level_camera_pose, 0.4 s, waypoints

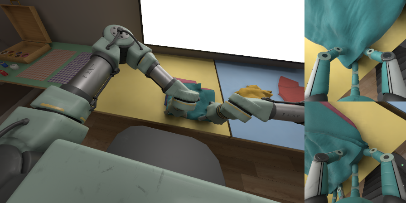R 291 497 262, 8 93 37, -19 37 -91, 48, tips 0 -32 147, 27 16 147, -27 16 146. L 123 497 297, 7 93 36, 76 19 -62, 43, tips 0 30 147, 25 -15 146, -26 -15 146. Base. Camera 543, 0 81 58, 100 0 0
R573624315508593537481537409048t500500500i500500500m500500500 L531624324507593536576519438043t500500500i500500500m500500500 B500500500

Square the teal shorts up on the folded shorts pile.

R573624315508593536480537409057t500496500i505503500m496502500 L531624324507593537577519438057t500507500i506497500m494497500
